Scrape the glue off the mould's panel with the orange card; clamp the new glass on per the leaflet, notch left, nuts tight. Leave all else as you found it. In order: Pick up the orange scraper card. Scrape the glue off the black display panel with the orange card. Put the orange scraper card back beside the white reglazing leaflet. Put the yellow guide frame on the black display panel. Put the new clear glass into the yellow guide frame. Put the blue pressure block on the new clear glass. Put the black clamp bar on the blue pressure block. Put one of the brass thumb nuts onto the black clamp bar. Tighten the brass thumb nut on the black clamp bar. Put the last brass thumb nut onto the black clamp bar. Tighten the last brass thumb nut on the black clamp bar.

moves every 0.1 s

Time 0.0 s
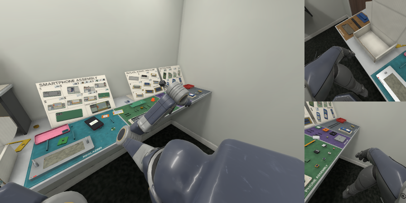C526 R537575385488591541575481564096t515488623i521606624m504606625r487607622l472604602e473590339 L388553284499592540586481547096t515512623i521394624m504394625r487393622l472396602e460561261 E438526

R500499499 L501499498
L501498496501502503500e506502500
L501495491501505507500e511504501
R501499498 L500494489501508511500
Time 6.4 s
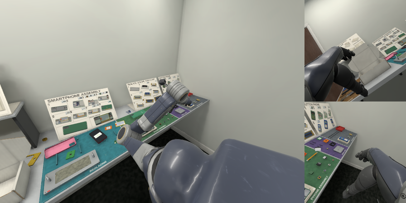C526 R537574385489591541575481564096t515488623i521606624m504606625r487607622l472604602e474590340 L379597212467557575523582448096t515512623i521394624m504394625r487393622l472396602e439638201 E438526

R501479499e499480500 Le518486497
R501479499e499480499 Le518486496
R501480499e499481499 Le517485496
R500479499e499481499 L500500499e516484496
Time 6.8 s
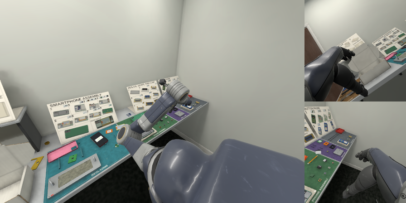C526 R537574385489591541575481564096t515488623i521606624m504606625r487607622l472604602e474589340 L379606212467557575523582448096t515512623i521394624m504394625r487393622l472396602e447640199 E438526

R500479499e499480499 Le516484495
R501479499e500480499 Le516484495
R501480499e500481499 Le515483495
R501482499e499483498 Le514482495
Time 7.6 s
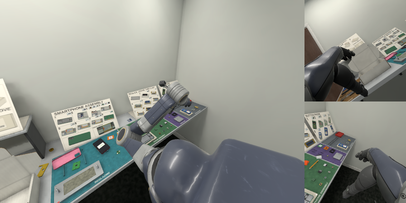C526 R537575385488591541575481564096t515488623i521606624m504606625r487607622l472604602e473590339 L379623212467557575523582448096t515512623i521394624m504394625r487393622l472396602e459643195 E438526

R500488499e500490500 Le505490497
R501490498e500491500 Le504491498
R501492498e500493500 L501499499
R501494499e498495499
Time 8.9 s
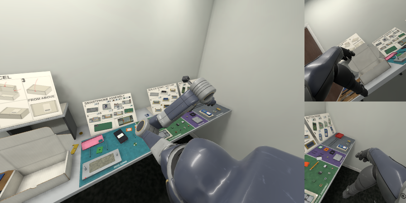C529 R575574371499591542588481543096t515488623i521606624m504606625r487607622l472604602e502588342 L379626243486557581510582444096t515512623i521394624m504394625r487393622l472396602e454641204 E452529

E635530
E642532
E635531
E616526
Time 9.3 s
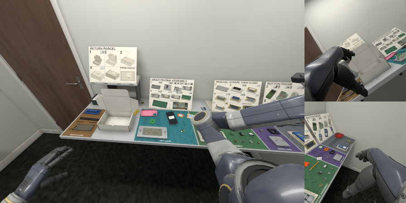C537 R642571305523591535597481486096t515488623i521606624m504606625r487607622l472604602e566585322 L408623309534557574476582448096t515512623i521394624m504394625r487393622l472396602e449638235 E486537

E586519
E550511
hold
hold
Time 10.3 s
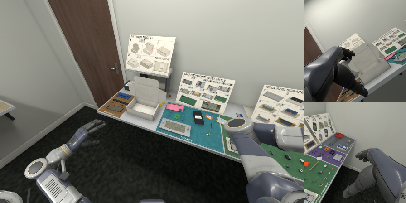C540 R654570271530591529591481464096t515488623i521606624m504606625r487607622l472604602e584585306 L430621329551557564465582455096t515512623i521394624m504394625r487393622l472396602e451637247 E500540

R474499514
R476499513
R485500507
hold
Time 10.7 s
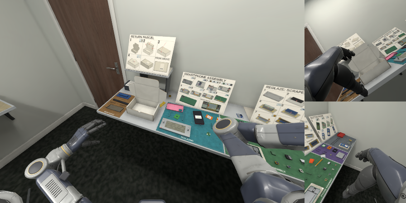C540 R646570277531591529591480464096t515488623i521606624m504606625r487607622l472604602e577588308 L430622329551557564465582455096t515512623i521394624m504394625r487393622l472396602e452637247 E500540

hold
hold
hold
hold
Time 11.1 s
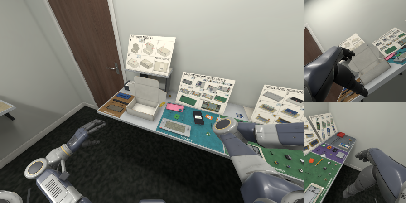C540 R645570277531591529591481464096t515488623i521606624m504606625r487607622l472604602e577588308 L430621329551557564465582455096t515512623i521394624m504394625r487393622l472396602e452637247 E500540

R499498499
R499498498
hold
hold
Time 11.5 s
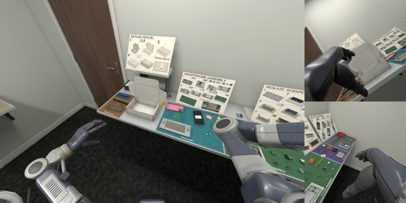C540 R645570276530591529591481464096t515488623i521606624m504606625r487607622l472604602e577588308 L430622329551557564465582455096t515512623i521394624m504394625r487393622l472396602e452637247 E500540

hold
B500499500
B499495500
B498490501
B496485502
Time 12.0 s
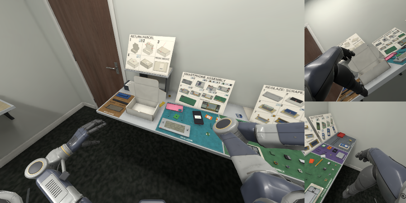C540 R646569276531591529591481464096t515488623i521606624m504606625r487607622l472604602e578588308 L430622329551557564465582455096t515512623i521394624m504394625r487393622l472396602e453637247 E500540

B495480502
B494475502
B493471503
B492466504
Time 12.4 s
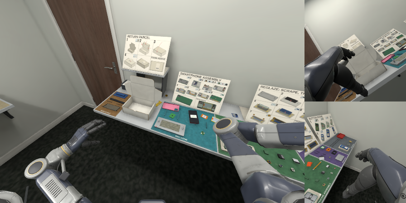C540 R645569276531591529591481464096t515488623i521606624m504606625r487607622l472604602e577588308 L430622329551557564465582455096t515512623i521394624m504394625r487393622l472396602e452637247 E500540

B491462504
B490458504
B489454504
B488449505
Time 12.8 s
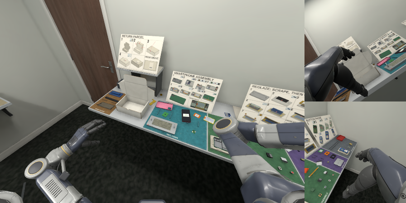C540 R645569276531591529591481464096t515488623i521606624m504606625r487607622l472604602e578588308 L430622329551557564465582455096t515512623i521394624m504394625r487393622l472396602e452637247 E500540

B488446505
B487443506
B486441506
R500500499 B486438506
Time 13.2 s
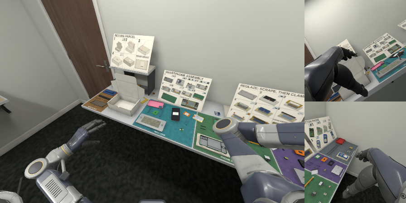C540 R645569276531591529591481464096t515488623i521606624m504606625r487607622l472604602e577588308 L430622329551557564465582455096t515512623i521394624m504394625r487393622l472396602e452637247 E500540

B485436506
B485434506
B484432507
B484431507
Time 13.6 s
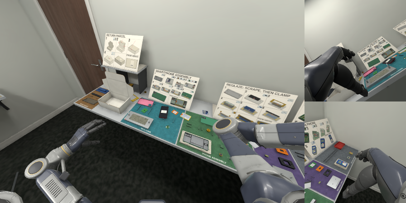C540 R645569276531591529591481464096t515488623i521606624m504606625r487607622l472604602e577588308 L430622329551557564465582455096t515512623i521394624m504394625r487393622l472396602e452637247 E500540

B484430507
B484430507
B484430507
B484431507
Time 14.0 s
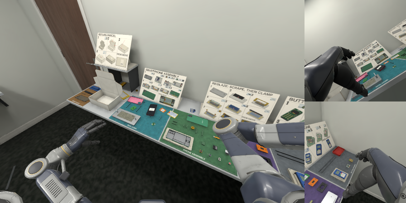C540 R645570277530591529591481464096t515488623i521606624m504606625r487607622l472604602e577588308 L430622329551557564465582455096t515512623i521394624m504394625r487393622l472396602e452637247 E500540

B484432506
B484433506
B485434507
B486436507
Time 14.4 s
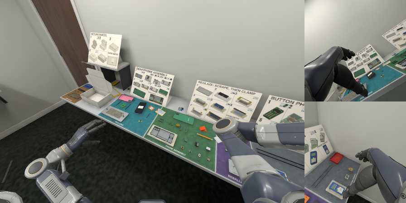C540 R645570277530591529591481464096t515488623i521606624m504606625r487607622l472604602e577588308 L430621329551557564465582455096t515512623i521394624m504394625r487393622l472396602e452637247 E500540

B486438506
B486441505
B487444505
B487447505
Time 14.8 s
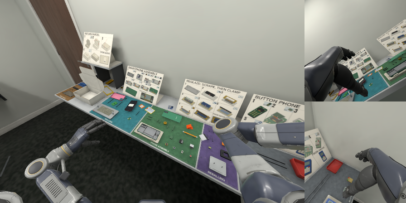C540 R645570277530591529591481464096t515488623i521606624m504606625r487607622l472604602e576588308 L429621329551557564465582455096t515512623i521394624m504394625r487393622l472396602e451637247 E500540

B488450505
B489454505
B490458505
B491462504
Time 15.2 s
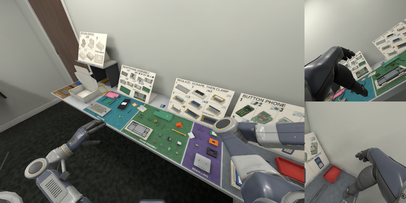C540 R645570277530591529591481464096t515488623i521606624m504606625r487607622l472604602e576588308 L429621329551557564465582455096t515512623i521394624m504394625r487393622l472396602e451637247 E500540

B493466503
B494471503
B494476502
B495481502
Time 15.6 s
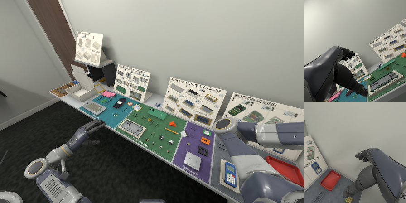C540 R645570277530591529591481464096t515488623i521606624m504606625r487607622l472604602e576588308 L429621329551557564465582455096t515512623i521394624m504394625r487393622l472396602e451637247 E500540

B497486501
B498491501
hold
hold
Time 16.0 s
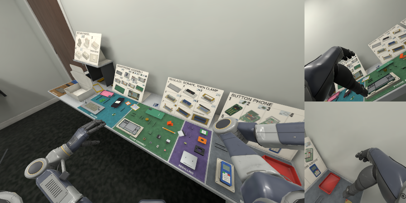C540 R645570277530591529591481464096t515488623i521606624m504606625r487607622l472604602e576588308 L429621329551557564465582455096t515512623i521394624m504394625r487393622l472396602e451637248 E500540

hold
hold
hold
hold
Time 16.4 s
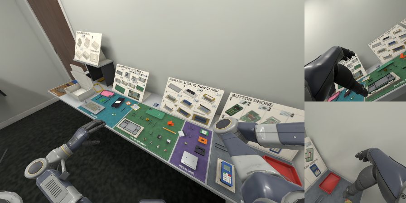C540 R645570276531591529591481464096t515488623i521606624m504606625r487607622l472604602e577588308 L430622329551557564465582455096t515512623i521394624m504394625r487393622l472396602e452637247 E500540

hold
Ri498500500m500487500r500495501
Ri496500500m500461491r500472499l501485506
Ri495500500m501445468r501441477l505454502
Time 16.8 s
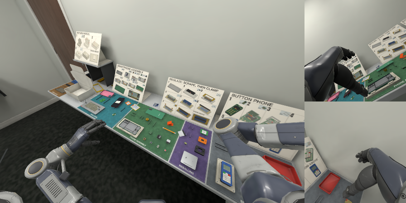C540 R645570276530591529591481464093t515488623i519606624m504587624r487596623l472600604e577588308 L430622329551557564465582455096t515512623i521394624m504394625r487393622l472396602e452637247 E500540

Rm502456454r502443452l507438477
Ri498500500m502480462r504470449l505456453
Rm501495481l502485461
Rl501501480
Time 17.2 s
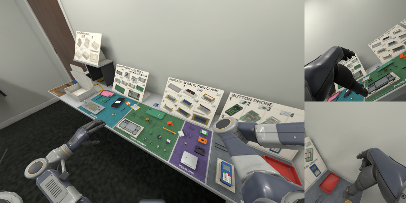C540 R645570276530591529591481464072t515488623i515605624m506544576r490540569l478538566e577588308 L430622329551557564465582455096t515512623i521394624m504394625r487393622l472396602e452637247 E500540

Rl501500495
R497501501500498500500t500506502i500494502r500500499l501500497
R492505506499493499500t500512502i500489502e486498505
R487509511498488499500t500511501i500488501e477498508
